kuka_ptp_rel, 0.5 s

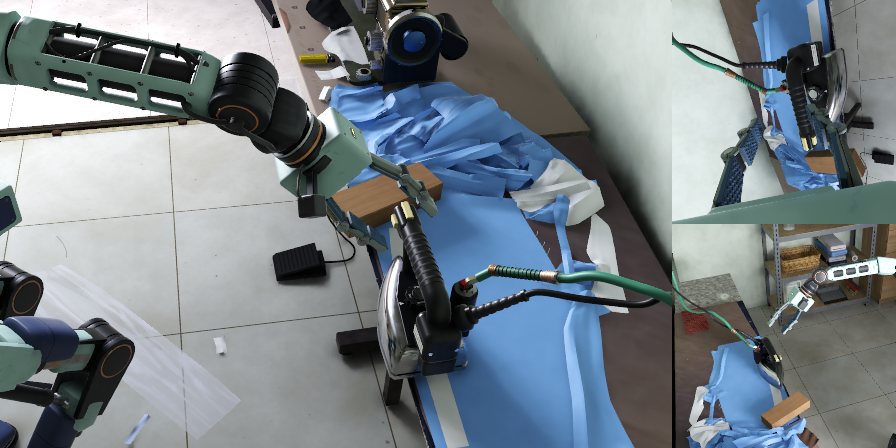R joints 110 46 54 67 -20 42 -114, 248 -721 241, 48 -49 -73, -52 52 -68, 70. Torso joints 223. Camera -411 -1031 903, 62 38 -68, 56 -83 5

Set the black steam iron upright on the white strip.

END
